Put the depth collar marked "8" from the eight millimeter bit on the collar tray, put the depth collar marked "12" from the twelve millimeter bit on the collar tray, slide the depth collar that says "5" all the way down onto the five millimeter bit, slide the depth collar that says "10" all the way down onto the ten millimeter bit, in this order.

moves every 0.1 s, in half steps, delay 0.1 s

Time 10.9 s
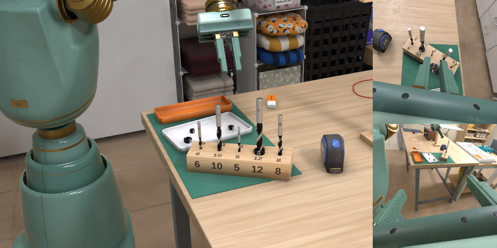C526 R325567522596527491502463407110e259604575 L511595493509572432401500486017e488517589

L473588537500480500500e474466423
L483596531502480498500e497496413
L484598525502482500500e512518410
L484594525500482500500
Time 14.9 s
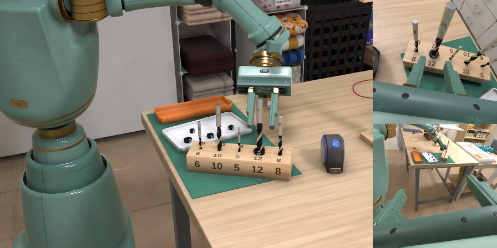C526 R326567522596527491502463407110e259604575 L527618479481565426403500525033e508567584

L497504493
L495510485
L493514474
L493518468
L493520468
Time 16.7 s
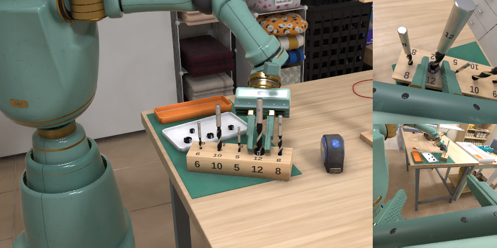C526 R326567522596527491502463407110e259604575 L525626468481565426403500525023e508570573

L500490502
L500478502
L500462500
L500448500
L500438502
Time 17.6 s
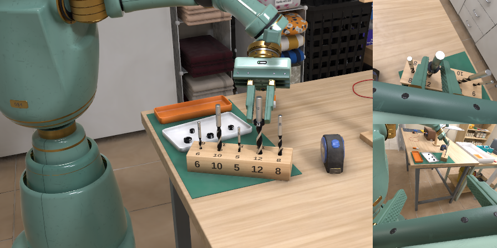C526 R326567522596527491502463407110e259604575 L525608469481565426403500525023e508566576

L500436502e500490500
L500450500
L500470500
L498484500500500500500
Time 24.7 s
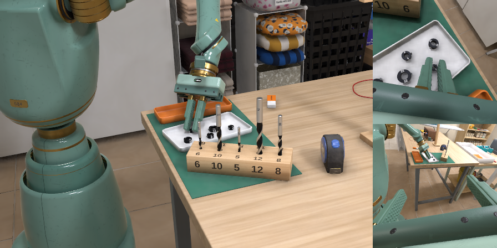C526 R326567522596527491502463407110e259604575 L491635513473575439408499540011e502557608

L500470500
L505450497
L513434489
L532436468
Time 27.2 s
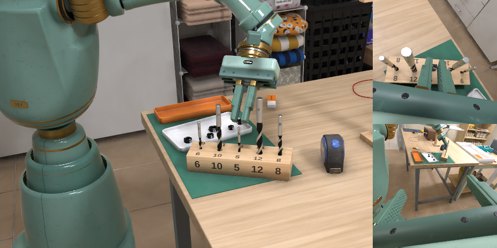C526 R326567522596527491502463407110e259604575 L516611472471569434409500541011e508562575

L498504500
L500506500498500500500
L500506500
L500504502
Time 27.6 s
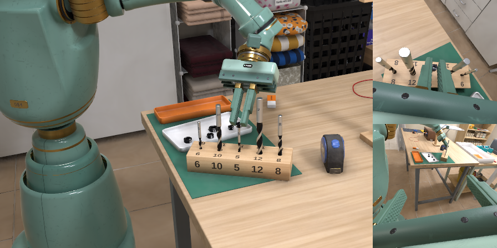C526 R326567522596527491502463407110e259604575 L515612471470567432409500541011e508563575

L500502502
hold
L500500500
hold
hold
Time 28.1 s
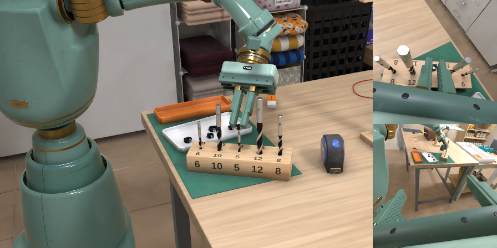C526 R326567522596527491502463407110e258604575 L515613471470567432409500541011e508563575

L500510502
L500524502
L500540500
L502548500e502524490
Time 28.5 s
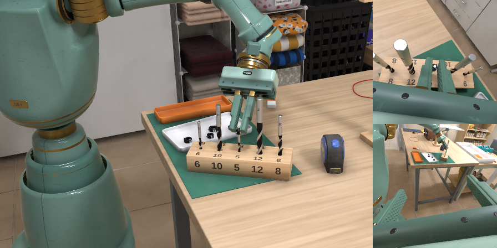C526 R326567522596527491502463407110e258604575 L515618471470567432409500541011e508564574

L500540502e500522498
L500526502e501516496
L500518502
L500510502
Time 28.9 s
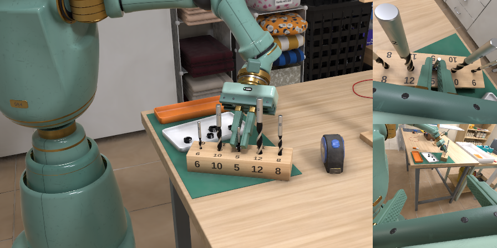C526 R326567522596527491502463407110e259604575 L515625471470567432409500541011e508568574

L500506502
L500502500502500500511
hold
hold
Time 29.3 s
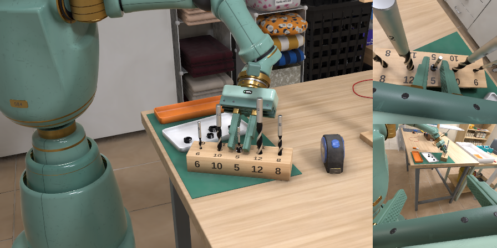C526 R325567522596527491502463407110e259604575 L515626471470567433409500541022e508568573

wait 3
L504492511
L509482525e502508527
L511470543
L507464561
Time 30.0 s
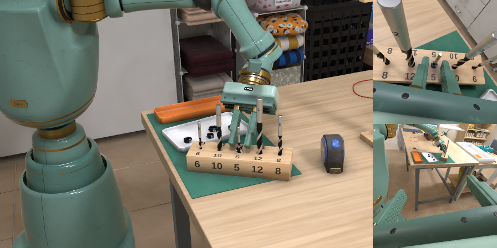C526 R326567522596527491502463407110e259604575 L516623475470567433409500541022e508568579

L481472576502504498500
L451484583507506497506
L434494584509508498500
L428500582507508497500e479472575
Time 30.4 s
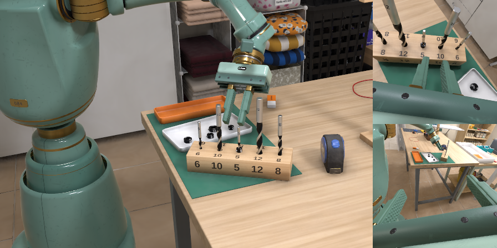C526 R326567522596527491502463407110e259604575 L512619489470569435409500542024e507564592

L428508576507508497500e477476567
L428516566509508498500e479478549
L441530536506506499500
L456542507504504499500
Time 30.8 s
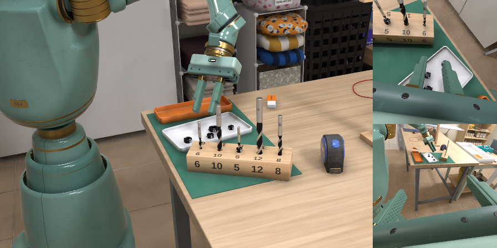C526 R325567522596527491502463407110e259604575 L495621507469574441412501547028e502558607

L471540492504504499500
L486526491
L493512494
L497504497
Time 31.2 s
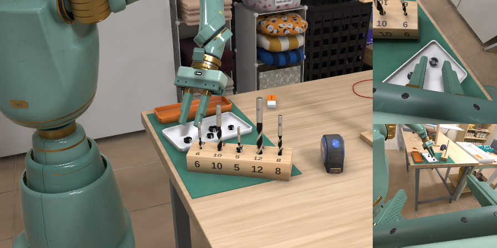C526 R326567522596527491502463407110e259604575 L490628505468576443413500549028e503558603

hold
L500502500
hold
hold
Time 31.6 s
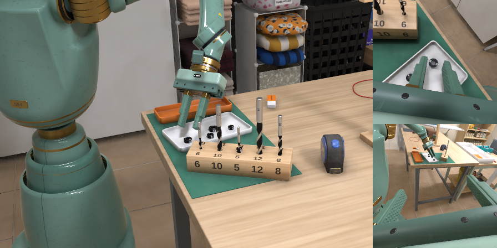C526 R326567522596527491502463407110e258604575 L490629505468576443413500549028e504558602

hold
L497510493
L492520488
L492522488
L496518491
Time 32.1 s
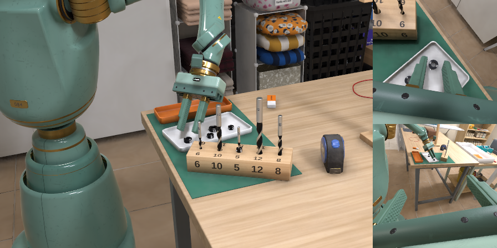C526 R326567522596527491502463407110e258604575 L489632503468576443413500549028e505559599

L497514495
L497510497
hold
L500502500
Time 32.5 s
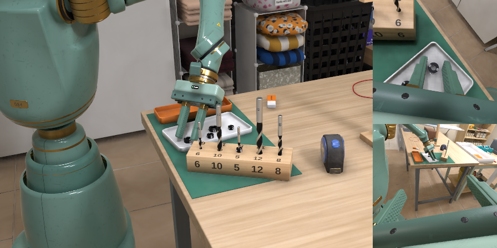C526 R326567522596527491502463407110e258604575 L488635502468576443413500549028e505559597

L500500500502500500482
hold
hold
hold
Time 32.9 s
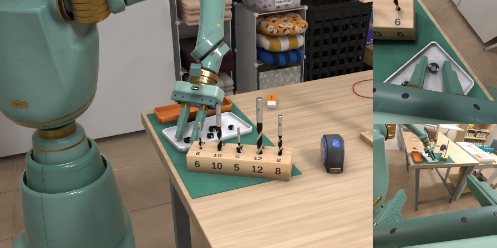C526 R326567522596527491502463407110e258604575 L488636502468576444413500549028e505559596

hold
hold
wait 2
L500488502
L500472502
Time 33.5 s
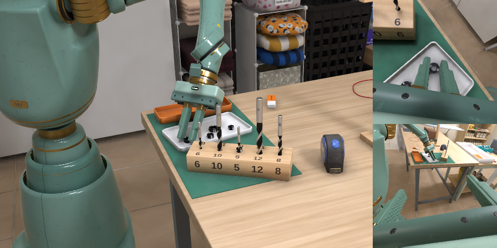C526 R326567522596527491502463407110e258604575 L488635502468576444413500549018e505559597

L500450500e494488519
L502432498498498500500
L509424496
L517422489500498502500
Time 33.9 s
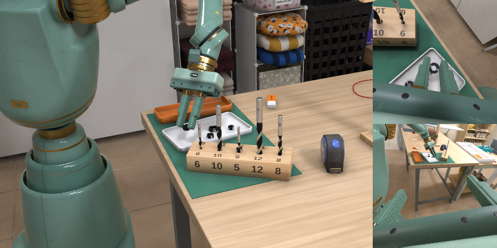C526 R326567522596527491502463407110e259604575 L488623502469576443412501548018e503554601

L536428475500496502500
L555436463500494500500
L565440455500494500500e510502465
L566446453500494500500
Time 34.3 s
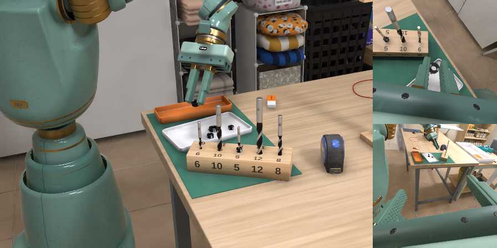C526 R326567522596527491502463407110e258604575 L498608496470576442411500545018e504552596

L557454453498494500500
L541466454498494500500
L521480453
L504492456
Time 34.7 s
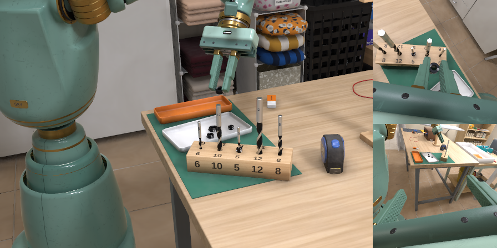C526 R326567522596527491502463407110e258604575 L509599485472576441409499542018e506553586

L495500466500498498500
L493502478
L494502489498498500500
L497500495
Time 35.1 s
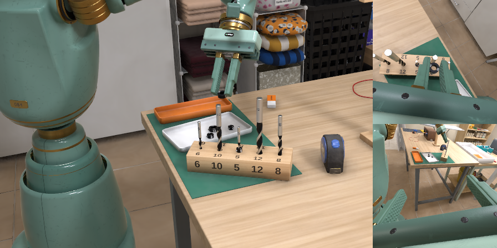C526 R326567522596527491502463407110e258604575 L508599479473576441409500541018e506553581

hold
L500498500
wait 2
L502500500496500501500
L502500500491500504500
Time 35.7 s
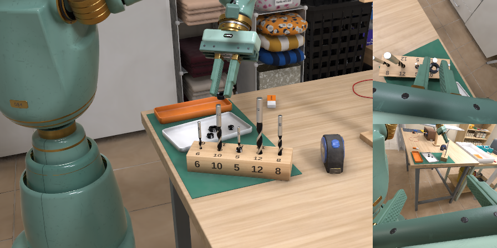C526 R326567522596527491502463407110e258604575 L507599478473575440409500541018e506553581

L502498502486500507500
L503498505482500508500
L503498505484500509500
L502498502489500506500
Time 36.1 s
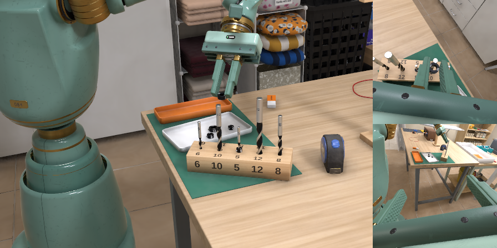C526 R326567522596527491502463407110e258604575 L508599478469567432409500541018e507557586

L500500502493500503500
L500500502
hold
hold
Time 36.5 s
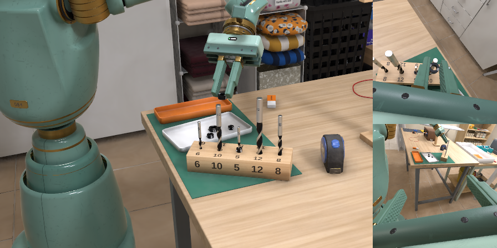C526 R326567522596527491502463407110e258604575 L508599478468563429409500541018e507558587

L497500495
L492500488
L491500486
L491500486
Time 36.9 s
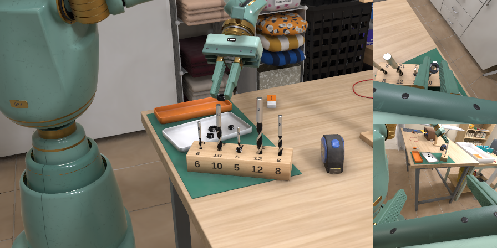C526 R326567522596527491502463407110e258604575 L507599476468563429409499541018e507558585

L492502488
L494502490
L497504495
L498504500
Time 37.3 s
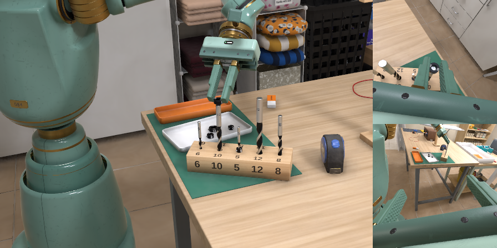C526 R326567522596527491502463407110e258604575 L505599474468563429409500541018e507558583

L500504502
L500504502
L500504500
L500502500
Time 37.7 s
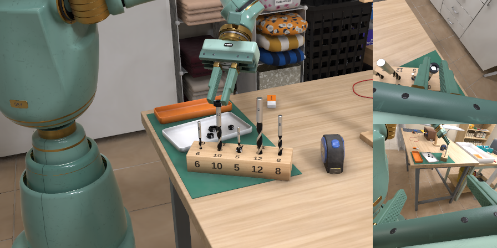C526 R326567522596527491502463407110e258604575 L505601474468563429409500541018e507558583

hold
L500500502
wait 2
L500510500
L500524500
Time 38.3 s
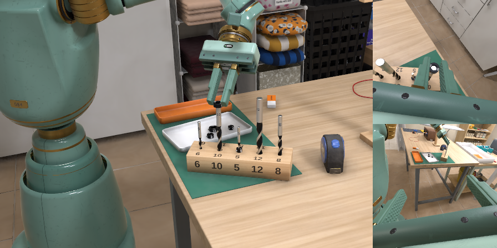C526 R325567522596527491502463407110e258604575 L505602474468563429409500541018e507559583

L500540500e503518497
L500548502e503522497
L500552502
L500554502
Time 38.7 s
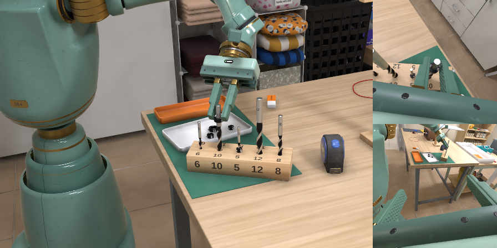C526 R326567522596527491502463407110e259604575 L505612474468563429409499541018e508563582

L500554502
L500552502500500498500
L500540502
L500526502
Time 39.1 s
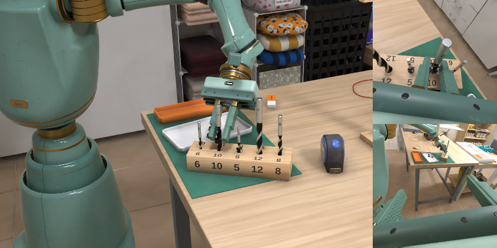C526 R326567522596527491502463407110e258604575 L505623474468563429409500541018e508566580

L500516502
L500510502e500510498
L500504500e500512500
L500502500500500500511e500510500
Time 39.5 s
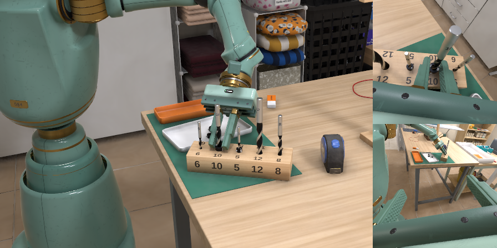C526 R326567522596527491502463407110e258604575 L505626474468563429409500541018e508568580

Le500506500
hold
hold
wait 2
L504492509
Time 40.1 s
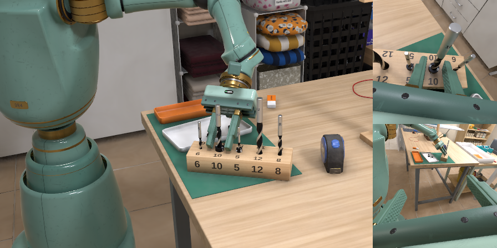C526 R326567522596527491502463407110e258605574 L505626474468563429409500541029e508569580

L508484520
L515474536
L520462548
L521448552
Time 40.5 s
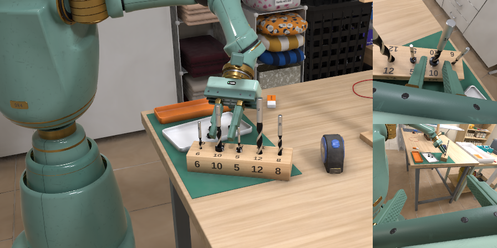C526 R326567522596527491502463407110e258605574 L508620481468563429409500541029e507566587

L520436549
L517424543e493482541
L516416536
L514420530
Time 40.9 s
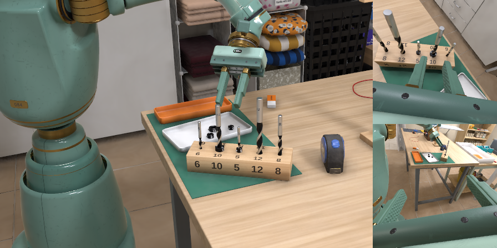C526 R325567522596527491502463407110e258604575 L512607490469563429409500541029e506563595

L509430525500502502540
L507450516500500502540
L504472509500500500520
L502486502
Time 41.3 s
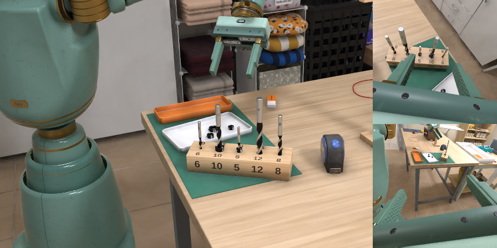C526 R326567522596527491502463407110e259604575 L514593495468563429409500541069e504557600

L502494500
L502496500
hold
L500498502
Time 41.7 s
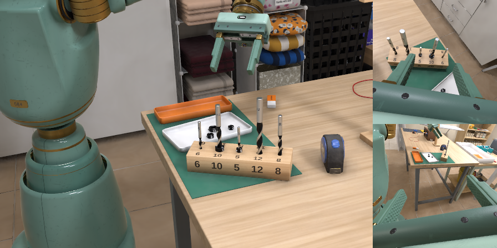C526 R326567522596527491502463407110e259604575 L514592495468563429409500541069e504557600

hold
hold
hold
hold
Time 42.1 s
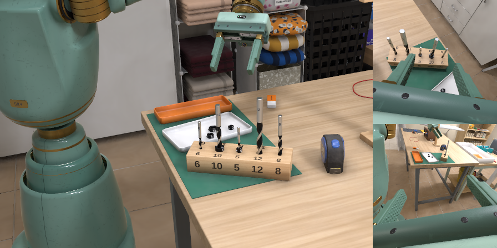C526 R326567522596527491502463407110e259604575 L514592495468563429409500541069e504557600

hold
hold
hold
hold
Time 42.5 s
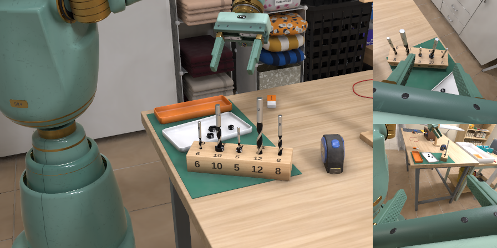C526 R326567522596527491502463407110e259604575 L514592495468563429409500541069e504557600

done
